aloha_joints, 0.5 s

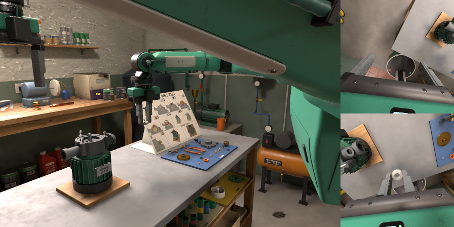R joints 95 48 -94 97 -87 89 -101, 613 -266 1052, 0 1 -100, -50 -87 -1, 26. L joints 114 33 -98 80 -71 98 -133, 657 192 1225, 0 0 -100, 0 -100 0, 110. Torso joints 682. Base. Camera 229 518 1265, 33 -92 -21, -94 -34 -1
[1.981, 0.569, -1.713, 1.397, -1.248, 1.710, -2.315, 1.00, 1.658, 0.838, -1.636, 1.701, -1.511, 1.556, -1.758, 0.24, 0.682, 0.000, 0.000, 0.000]

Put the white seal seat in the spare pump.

[1.984, 0.569, -1.712, 1.396, -1.246, 1.713, -2.315, 1.00, 1.680, 0.529, -1.635, 1.351, -1.478, 1.569, -1.808, 0.19, 0.680, 0.000, 0.000, 0.000]
